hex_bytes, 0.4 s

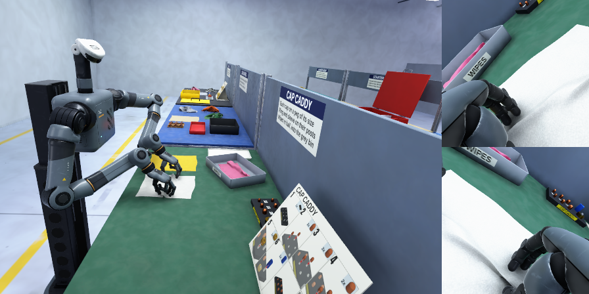R -244 649 1133, 1 100 1, 100 -1 1, 29, tips 18 30 121, 25 68 123, 6 84 124, -13 40 61. L -242 649 1329, 0 100 0, -100 0 -1, 52, tips 17 -13 123, 27 -83 124, 6 -79 124, -13 -40 66. Base. Camera 665, 2 33 94, 100 -6 0

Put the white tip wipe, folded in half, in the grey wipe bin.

8038127E67E78007FE69F7FC6F98098138C08128008188107FF80184B8097FB7DF80E80480460F7FF7F38007FD8128008007DB801800800800800800800
